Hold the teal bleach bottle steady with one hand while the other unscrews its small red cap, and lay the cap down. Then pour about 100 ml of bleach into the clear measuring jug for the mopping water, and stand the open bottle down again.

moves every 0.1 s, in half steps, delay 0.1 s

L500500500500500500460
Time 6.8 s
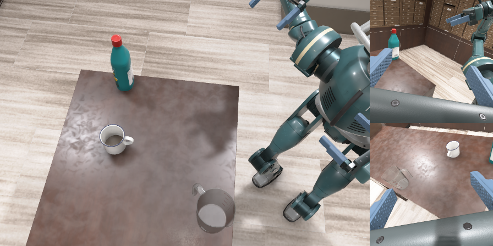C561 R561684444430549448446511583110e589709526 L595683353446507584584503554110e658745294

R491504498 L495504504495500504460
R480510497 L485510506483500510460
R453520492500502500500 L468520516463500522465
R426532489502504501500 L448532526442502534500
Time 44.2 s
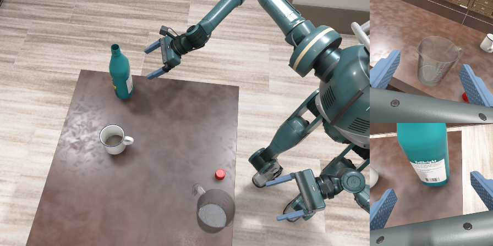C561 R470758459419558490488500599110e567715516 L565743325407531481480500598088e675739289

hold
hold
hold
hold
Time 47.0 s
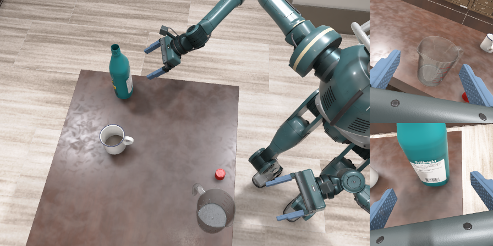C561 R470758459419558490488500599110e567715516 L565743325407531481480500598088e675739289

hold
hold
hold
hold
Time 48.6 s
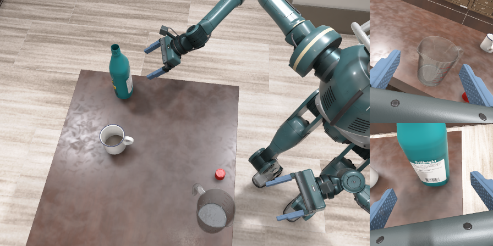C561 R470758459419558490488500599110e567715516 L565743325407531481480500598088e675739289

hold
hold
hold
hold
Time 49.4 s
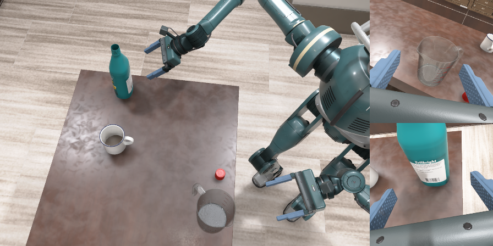C561 R470758459419558490488500599110e567715516 L565743325407531481480500598088e675739289

hold
hold
hold
hold
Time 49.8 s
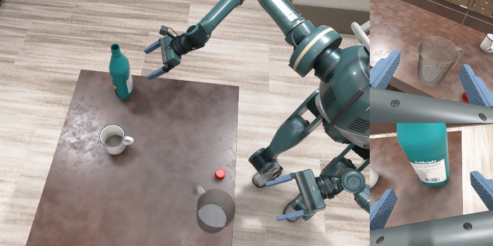C561 R470758459419558490488500599110e567715516 L565743325407531481480500598088e675739289

hold
hold
hold
hold
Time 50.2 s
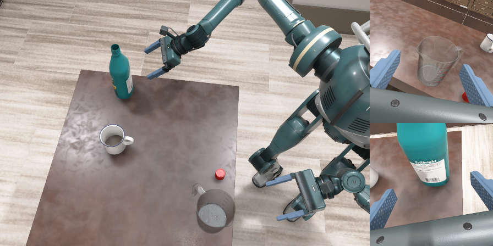C561 R470758459419558490488500599110e567715516 L565743325407531481480500598088e675739289

hold
hold
hold
hold
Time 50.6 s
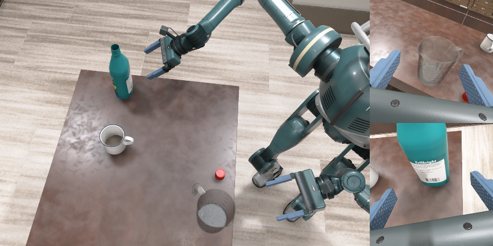C561 R470758459419558490488500599110e567715516 L565743325407531481480500598088e675739289

hold
hold
hold
hold
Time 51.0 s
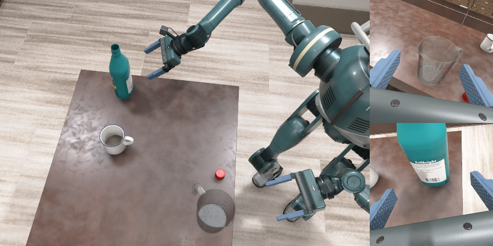C561 R470758459419558490488500599110e567715516 L565743325407531481480500598088e675739289

done
